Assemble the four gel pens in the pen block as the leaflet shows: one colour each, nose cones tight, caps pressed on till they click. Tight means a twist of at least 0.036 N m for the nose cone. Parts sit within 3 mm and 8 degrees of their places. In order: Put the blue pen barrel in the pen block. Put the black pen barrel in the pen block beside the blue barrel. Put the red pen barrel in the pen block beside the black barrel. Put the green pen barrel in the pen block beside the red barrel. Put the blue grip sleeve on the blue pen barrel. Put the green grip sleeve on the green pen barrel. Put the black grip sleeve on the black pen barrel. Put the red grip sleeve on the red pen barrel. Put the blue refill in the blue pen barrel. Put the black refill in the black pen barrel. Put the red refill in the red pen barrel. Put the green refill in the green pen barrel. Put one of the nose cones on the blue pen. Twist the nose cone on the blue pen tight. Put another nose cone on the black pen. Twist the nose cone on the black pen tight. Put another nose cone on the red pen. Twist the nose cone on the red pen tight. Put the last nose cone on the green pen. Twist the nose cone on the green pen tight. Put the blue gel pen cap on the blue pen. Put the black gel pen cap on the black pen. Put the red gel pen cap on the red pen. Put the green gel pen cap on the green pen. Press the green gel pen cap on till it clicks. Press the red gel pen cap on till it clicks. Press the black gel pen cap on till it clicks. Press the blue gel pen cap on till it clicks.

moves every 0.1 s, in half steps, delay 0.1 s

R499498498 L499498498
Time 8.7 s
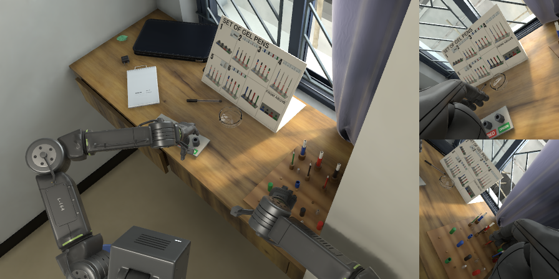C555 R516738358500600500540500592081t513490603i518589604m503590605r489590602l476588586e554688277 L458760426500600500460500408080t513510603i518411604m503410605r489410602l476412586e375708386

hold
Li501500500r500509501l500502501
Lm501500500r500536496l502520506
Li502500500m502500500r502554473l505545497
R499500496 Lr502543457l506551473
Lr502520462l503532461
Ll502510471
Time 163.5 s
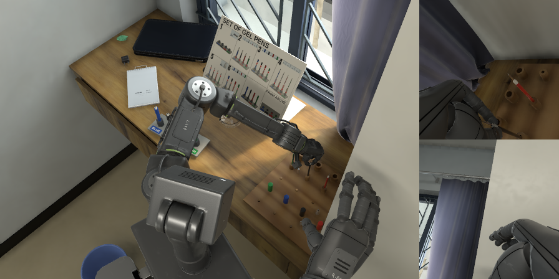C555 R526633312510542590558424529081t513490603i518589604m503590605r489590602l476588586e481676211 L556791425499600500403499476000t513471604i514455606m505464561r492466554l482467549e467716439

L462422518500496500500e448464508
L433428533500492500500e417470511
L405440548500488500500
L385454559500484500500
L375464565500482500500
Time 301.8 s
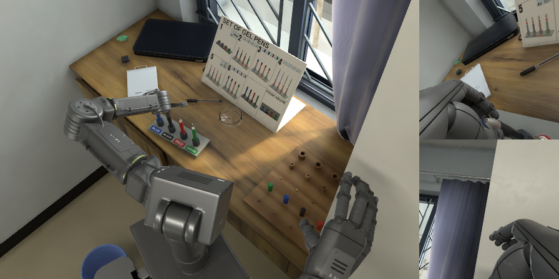C555 R525633312510542590558424529081t513490603i518589604m503590605r489590602l476588586e481676211 L432791485500600500536500407009t513472605i520450606m505450606r492466555l482467550e393709417

L501500497t500499500i500506500m500506500
Lt501495498i500502499m500502498
L499500496500500500500t501494498m500502498r500500498l500500499
L501500497t501494498l500500498
Lm500502499r500500497
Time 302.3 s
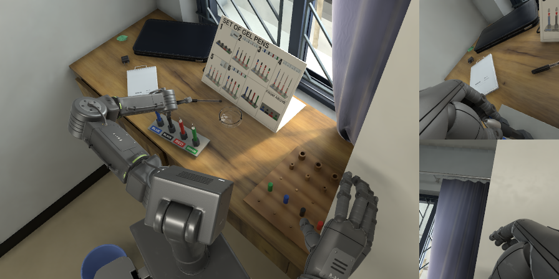C555 R525633312510542590558424529081t513490603i518589604m503590605r489590602l476588586e481676211 L432791485500600500542500409007t512471605i520452606m505452606r492466554l482467549e394710418

L502498499500510500500l501499498
L502498499500532500500
L501498497500562500500
L499500498500594500500
L499500496500606500500
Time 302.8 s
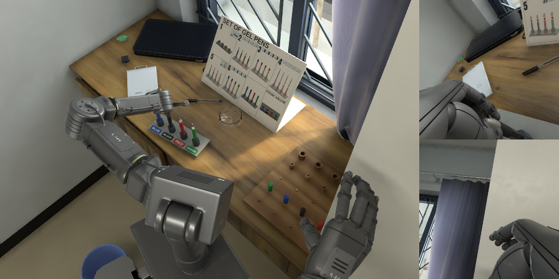C555 R525633312510542590558424529081t513490603i518589604m503590605r489590602l476588586e481676211 L432791485500600500522500402007t513471604i520451606m505452606r492466552l483466547e393708416

L499498496500592500500
L499496498502568499500
L502498499502552499500e521462511
L501498502500544500500e528464518
L499496503500540500500e503496501
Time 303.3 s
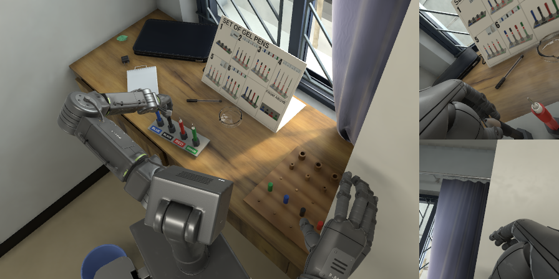C555 R525633312510542590558424529081t513490603i518589604m503590605r489590602l476588586e481676211 L432792485500600500463499407007t513471604i520451606m505452606r492466552l483466547e394699415

L499496503502540499500e475538484
L500498500502550499500
L501500496500566500500
L502500495500582500500i499503499
L505500496499598498500
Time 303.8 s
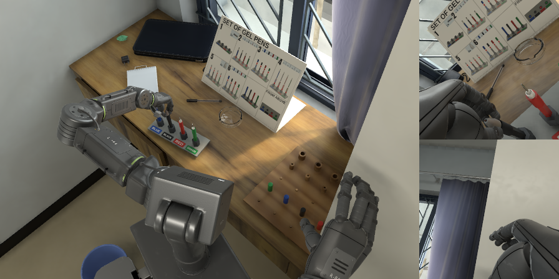C555 R525633312510542590558424529081t513490603i518589604m503590605r489590602l476588586e481676211 L431791486499600500431499428007t514471604i520451606m505452606r492466552l483466547e387713411

L506500498499616498500
L506500500499630498500
L504498501500638500500
L504496501500608500500t500498500i500502500m500501500
L502494499500556500500t500499500i500499500m500500501
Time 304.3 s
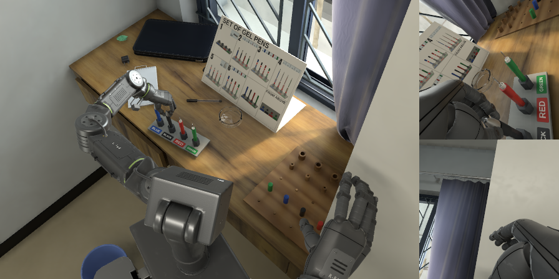C555 R525633312510542590558424529081t513490603i518589604m503590605r489590602l476588586e481676211 L431792486500600500400500499007t514471604i520451606m505452606r492466552l483466547e394725418

L501496497501490502500t500501500m500499500
L499498496501436502500t500502500i500498500m500498500
L498498494501400502500t500502500i500498500m500497499
L499498496500384500500t500503500i500497500m500497500
L501496497502384499500t500504500i500495500m500494500r500500501l500500501
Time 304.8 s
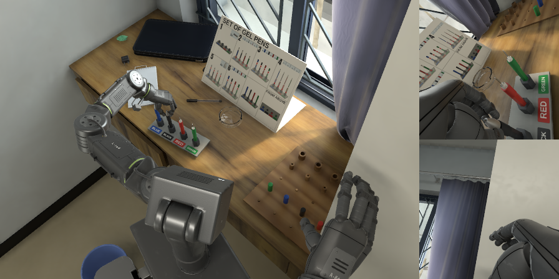C555 R525633312510542590558424529081t513490603i518589604m503590605r489590602l476588586e481676211 L431792485499600499405499469012t514474605i520448606m505449606r492466552l483466547e390724414

L502496499502390499500t499503500m500495500r500500502
L504496499504400499500l500501502
L504496499504418499500r500500502l500501502
L508498497503436497500
L511500494501448496500l500500501e539428526
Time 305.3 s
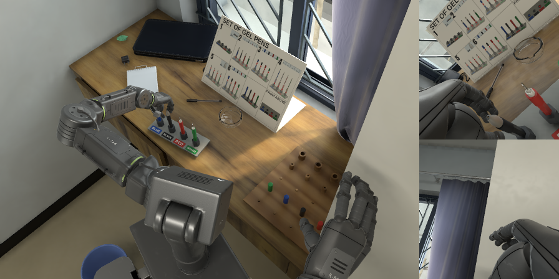C555 R525633312510542590558424529081t513490603i518589604m503590605r489590602l476588586e481676211 L431791486498600501446500416020t513477605i520444606m505444606r492466555l482467549e391704413

L508502493499454496500e514474508
L505500496499452498500e489516493
L500498500500436500500
L500496500502410499500t500498500i500503500m500502500
L501496502503390501500t500494500i500507500m500506500
